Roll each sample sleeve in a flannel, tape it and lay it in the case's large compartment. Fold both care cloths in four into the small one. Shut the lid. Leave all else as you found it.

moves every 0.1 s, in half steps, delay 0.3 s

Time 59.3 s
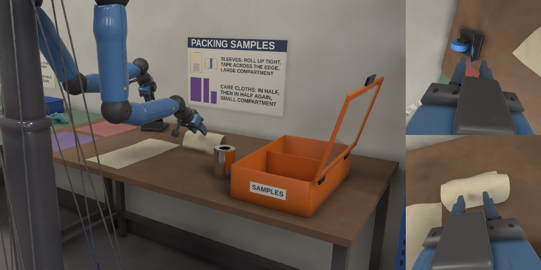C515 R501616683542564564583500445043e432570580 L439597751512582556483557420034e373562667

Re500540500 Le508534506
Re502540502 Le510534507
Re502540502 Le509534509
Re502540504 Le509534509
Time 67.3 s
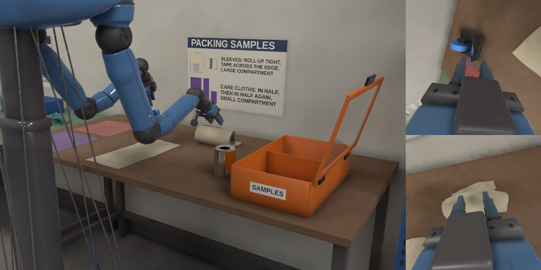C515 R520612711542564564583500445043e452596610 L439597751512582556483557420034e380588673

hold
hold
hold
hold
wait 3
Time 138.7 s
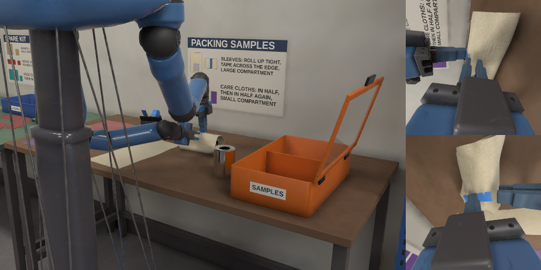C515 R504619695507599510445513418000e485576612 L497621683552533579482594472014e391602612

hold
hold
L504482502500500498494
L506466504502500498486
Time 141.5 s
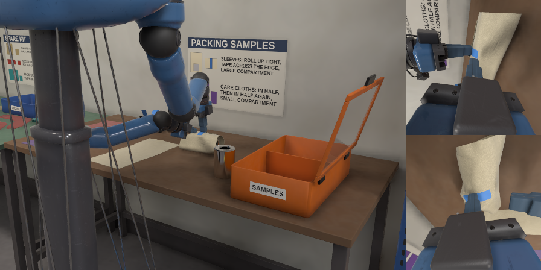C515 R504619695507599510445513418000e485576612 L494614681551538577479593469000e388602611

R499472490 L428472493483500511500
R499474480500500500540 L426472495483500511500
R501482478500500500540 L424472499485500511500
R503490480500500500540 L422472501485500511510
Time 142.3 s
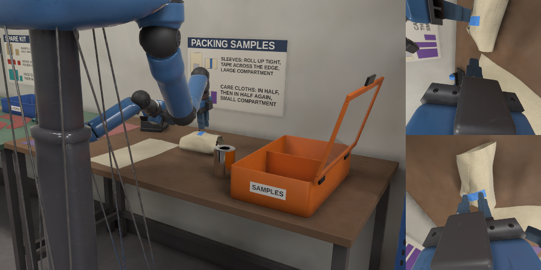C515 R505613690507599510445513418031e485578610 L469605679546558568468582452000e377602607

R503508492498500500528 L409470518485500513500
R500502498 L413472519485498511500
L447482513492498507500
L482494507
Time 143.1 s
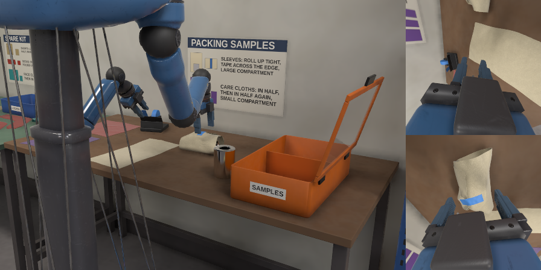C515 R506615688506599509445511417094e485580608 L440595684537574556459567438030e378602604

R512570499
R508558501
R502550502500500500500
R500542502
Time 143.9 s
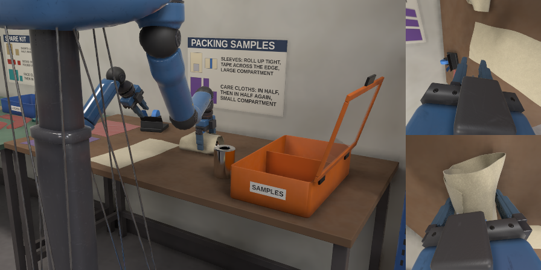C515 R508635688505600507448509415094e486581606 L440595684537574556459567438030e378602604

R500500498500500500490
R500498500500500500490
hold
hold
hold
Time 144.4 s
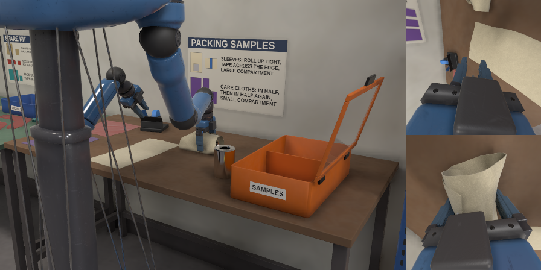C515 R508635688505600507448509415094e486581606 L440595684537574556459567438030e378602604

R500500500500500500490
R500500500500500500490
R500502500500500500490
R500502500500500500490
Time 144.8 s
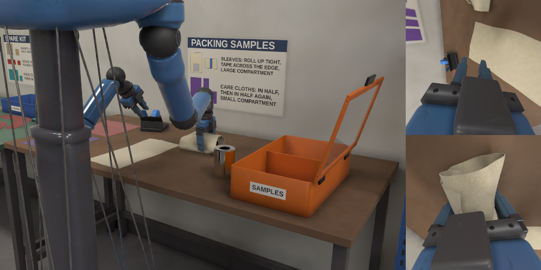C515 R508635688505600507448509415086e486581606 L440595684537574556459567438030e378602604

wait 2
R500488500
R500474498
R502462496502500498500
R505456490504502498490
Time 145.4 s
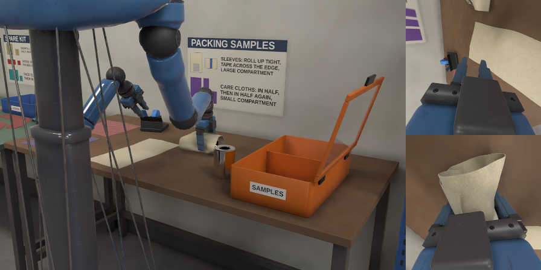C515 R508635688505600508447509416085e486581606 L440595684537574556459567438030e378602604

R509444485504504498490
R509442479504504498490
R505450484504504498500 L498498496
R500472494502502498500
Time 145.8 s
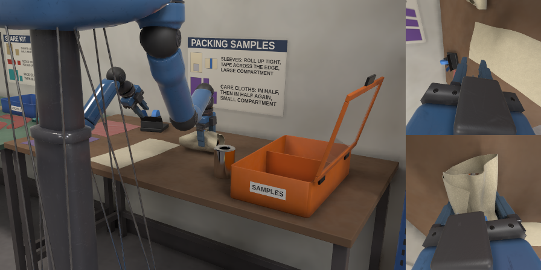C515 R509629687506600508447510416082e486582605 L440595685537574556459567438030e378602604

hold
hold
hold
hold
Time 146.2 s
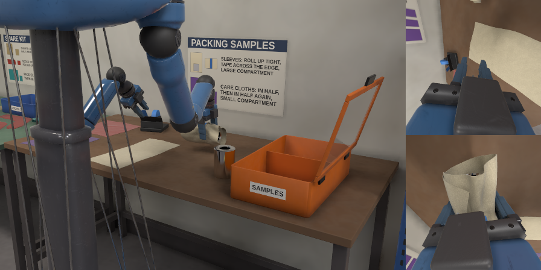C515 R510621684507599510445512418082e487583604 L440595684537574556459567438030e378602604

hold
hold
R498486498 L498494498
R498476498e500482500 L498482498e502484500
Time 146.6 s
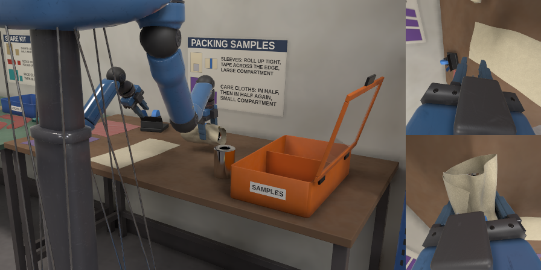C515 R510621684507599510445512417082e486583604 L440595684537574556459567438030e378602604

R498460500e500466500 L500466498e500466500
R498446498e500456502 L498454498e502458502
R498440496e502456502 L498450498e506460506
R498446498e500458502 L498452498e506460506
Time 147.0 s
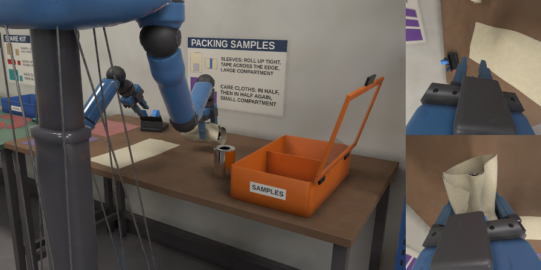C515 R510619684507599510445512417082e486582604 L440594684537574556459567438030e378601604

R498454500e500460500 L498458498e502460500
R498456498e500460500 L498460498e500460500
R498452498e500460500 L498460498e500460500
R498452498e500460500 L498460498e500460500
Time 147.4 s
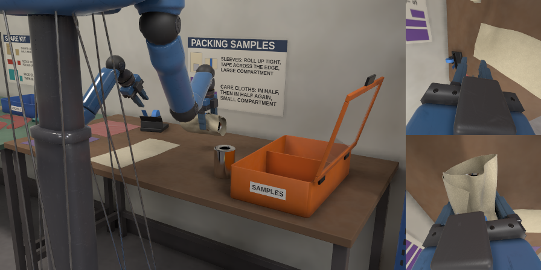C515 R510609684507599510445512417082e487572604 L440583684537574556459567438030e379592605

R498458498e500460500 L498464498e496460496
R498468498e500464498 L498476498e493462492
Le494480494
hold
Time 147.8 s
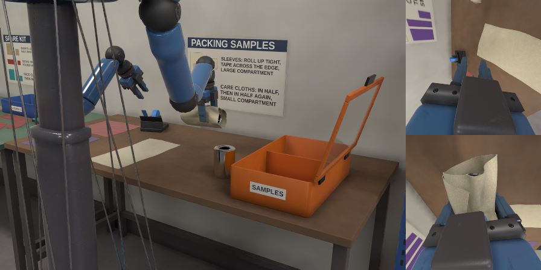C515 R510600684507599510445512417082e486564604 L440574684537574556459567438030e379583605

L500498498
hold
hold
hold
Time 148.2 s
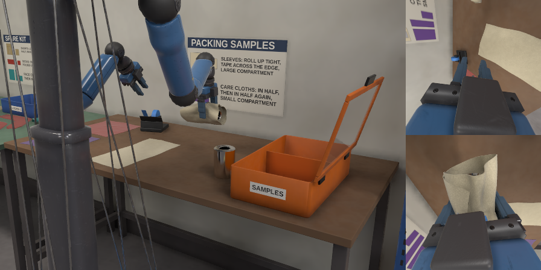C515 R510598684507599510445512417082e486559603 L440572684536574556459567438030e378578604

hold
hold
B500499500
L498498498 B499497500
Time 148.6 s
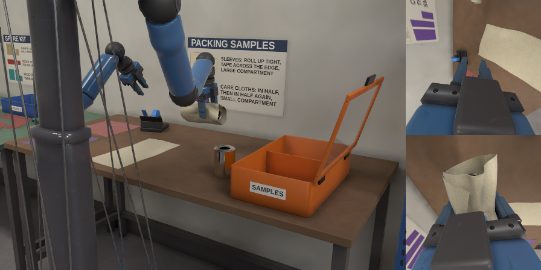C515 R510597684507599510445512417082e486559604 L440571684537574556459567438030e378578604

B498496500
R500490496 B498495500
B498494500
B497492500
B497491500
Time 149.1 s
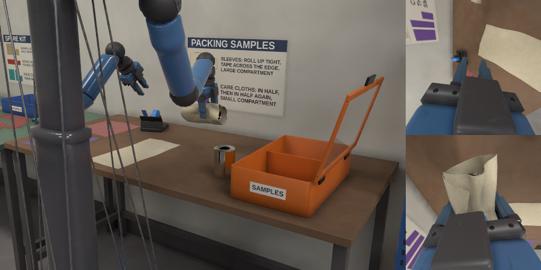C515 R510598684507599510445512417082e487559603 L441572684537574556459567438030e379578603

B497491500
B497491500
B497491500
B497491500
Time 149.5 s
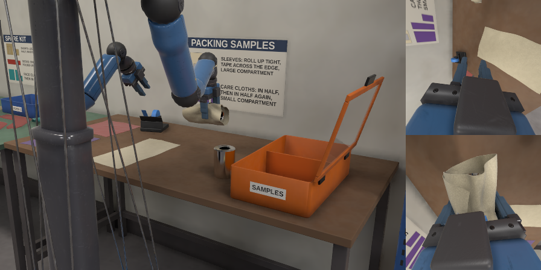C515 R513597681507599510445512417082e489559600 L443571681537574556459567438030e381578600

B497491500
B497491500
B497492500
B497493500
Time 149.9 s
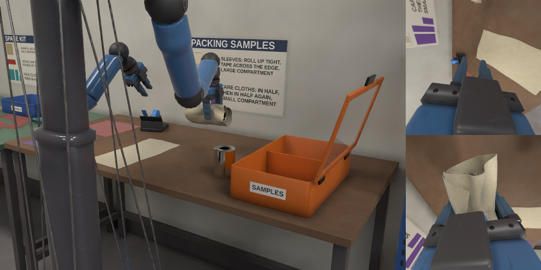C515 R515597677507599510445512417082e492559597 L445571677537574556459567438030e384578597

B497494500
B498494500
B499496500
B499497500
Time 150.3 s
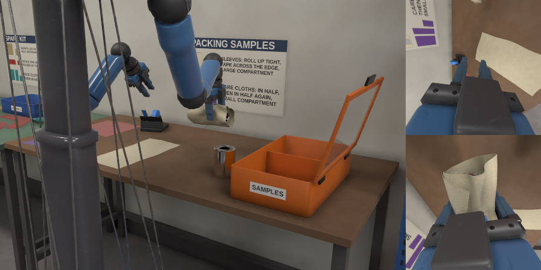C515 R518597674507599510445512417082e494559593 L448571674537574556459567438030e386578594

hold
hold
B500499500
B499497500
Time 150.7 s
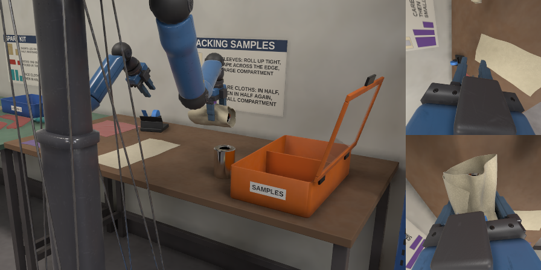C515 R519597672507599510445512417082e495559592 L449571672537574556459567438030e387578592

B498495500
B498494500
B498493500
B497492500
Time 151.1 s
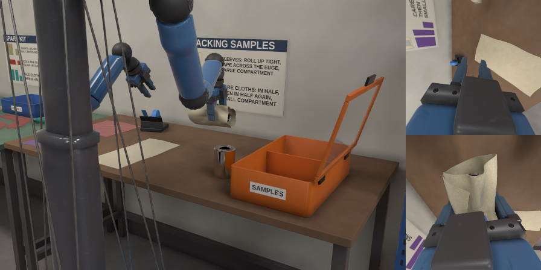C515 R519597672507599510445512417082e496559591 L449571672537574556459567438030e387578592

B497492500
B497492500
B497491500
B496490500
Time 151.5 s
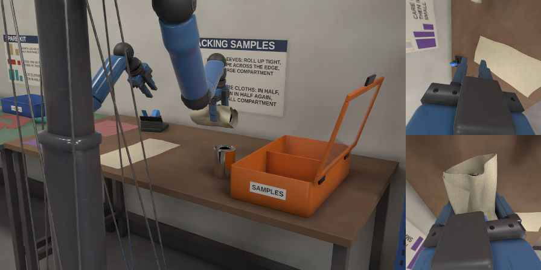C515 R521597669507599510445512417082e498559589 L451571669537574556459567438030e389578589

B496490500
B497491500
B497492500
B497492500
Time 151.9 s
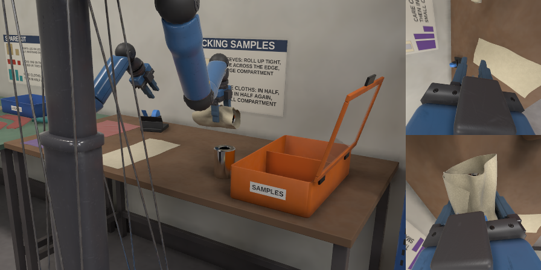C515 R524597666507599510445512417082e500559585 L454571666537574556459567438030e392578586

B498493500
B498494500
B498496500
B499497500
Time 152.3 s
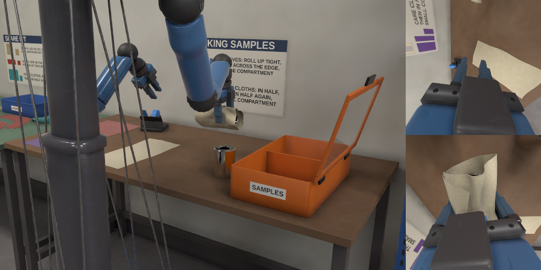C515 R526597662507599510445512417082e503559582 L456571662537574556459567438030e394578582

B500498500
hold
B499499500
B499498500
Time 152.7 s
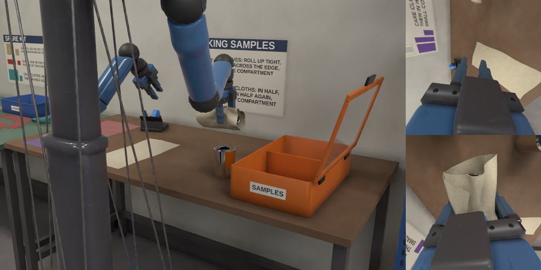C515 R528597661507599510445512417082e504559580 L458571661537574556459567438030e396578581

B499496500
B498495500
B498494500
B498493500
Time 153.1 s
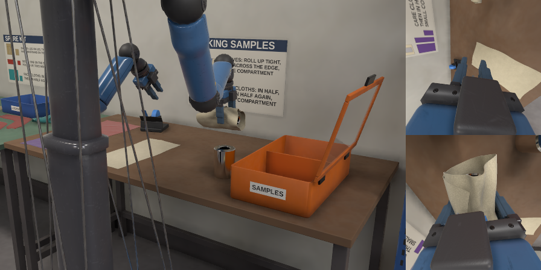C515 R528597661507599510445512417082e504559579 L458571661537574556459567438030e396578580

B497492500
B496491500
B497491500
B497491500
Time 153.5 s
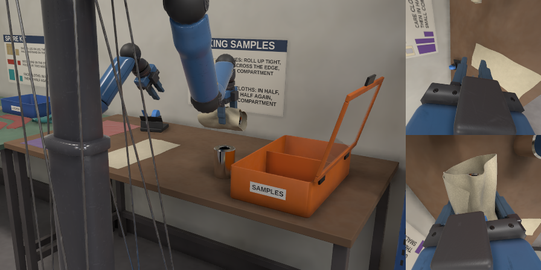C515 R530597658507599510445512417082e506559577 L460571658537574556459567438030e398578578

B497491500
B497490500
B497491500
B497492500
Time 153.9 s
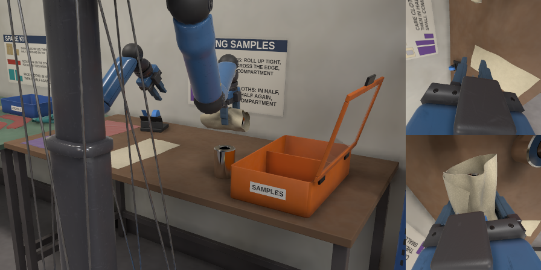C515 R532597655507599510445512417082e509559574 L462571655537574556459567438030e400578574

B497492500
B497493500
B498494500
B498495500
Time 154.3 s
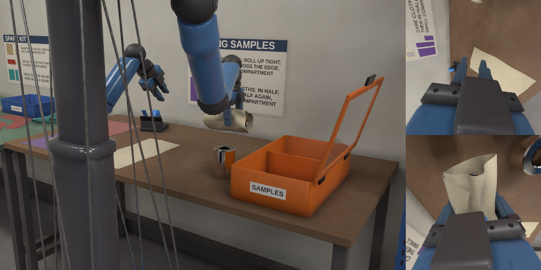C515 R535597651507599510445512417082e511559571 L465571651536574556459567438030e403578571

B499496500
hold
hold
B499499500
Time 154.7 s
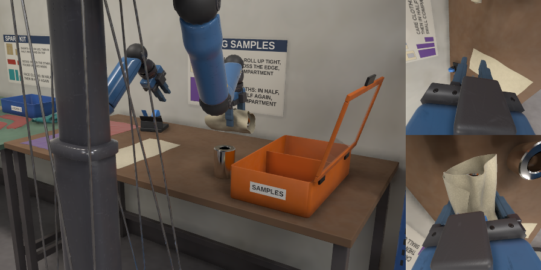C515 R537597649507599510445512417082e513559568 L467571649537574556459567438030e405578569

B499498500
B499496500
B498495500
B497494500
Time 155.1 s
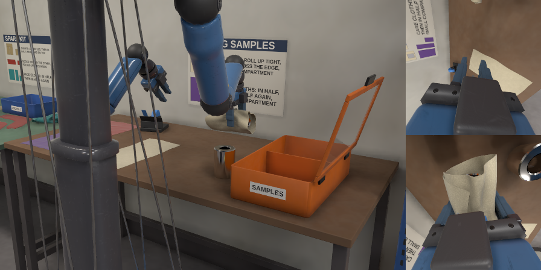C515 R537597649507599510445512417082e513559568 L467571649537574556459567438030e405578568

B497493500
B498492500
B497491500
B497491500
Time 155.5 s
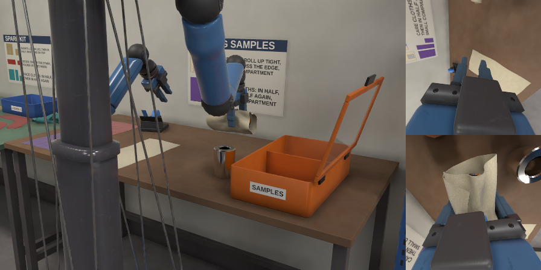C515 R538597647507599510445512417082e515559566 L468571647537574556459567438030e406578566

B497491500
B497491500
B496491500
B496491500
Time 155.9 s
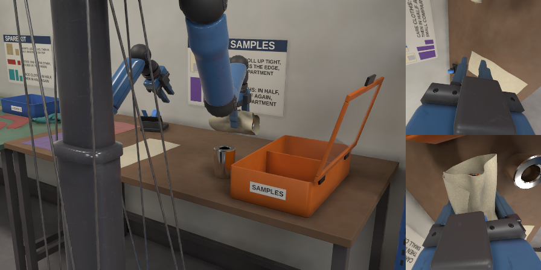C515 R541597644507599510445512417082e517559563 L471571643537574556459567438030e409578563

B497491500
B498492500
B498494500
B498495500
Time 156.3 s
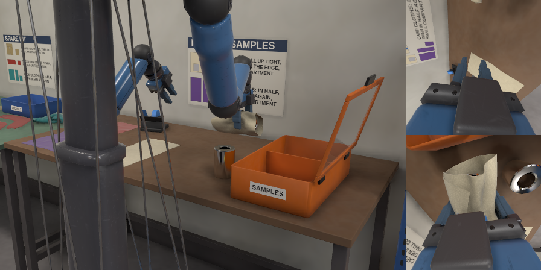C515 R543597640507599510445512417082e520559559 L473571640537574556459567438030e411578560

B498495500
hold
B499498500
hold
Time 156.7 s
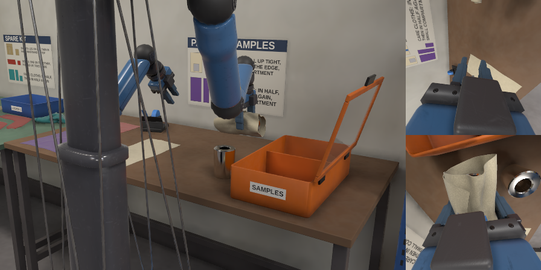C515 R545597637507599510445512417082e522559557 L475571637536574556459567438030e413578557

hold
B500498500
B499496500
B498495501
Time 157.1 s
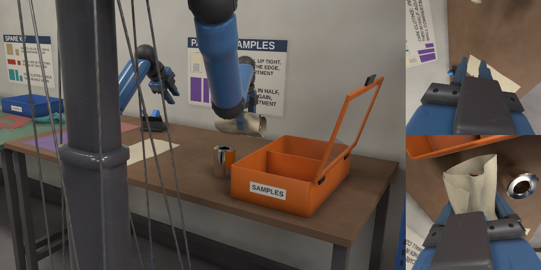C515 R546597636507599510445512417082e522559556 L476571636537574556459567438030e414578556

B498494500
B497492500
B497491500
B497491500
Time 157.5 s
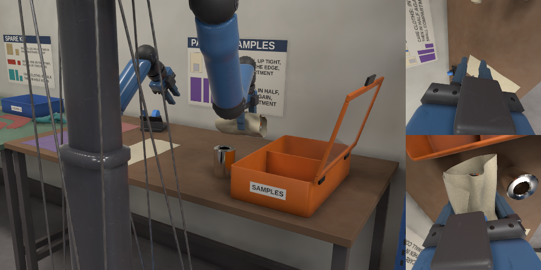C515 R546597636507599510445512417082e523559555 L477571636537574556459567438030e415578555

B497491500
B496491500
B497491500
B497491500
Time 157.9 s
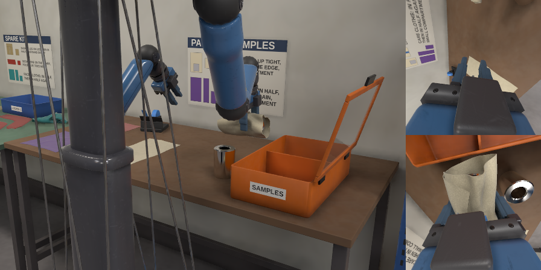C515 R549597632507599510445512417082e526559551 L479571632537574556459567438030e417578552

B497491500
B497492500
B497492500
B497493500
